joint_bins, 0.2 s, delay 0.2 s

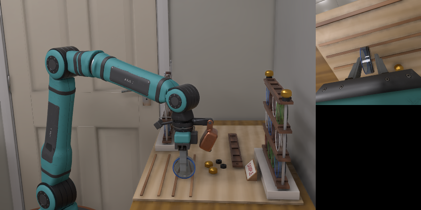R joints 18 8 96 0 76 -28, 700 -202 53, 0 0 -100, -18 98 0, 36. Camera 1047 -1423 560, -32 92 -23, 95 33 -3

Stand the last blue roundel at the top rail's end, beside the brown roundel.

128 128 127 128 129 128 0
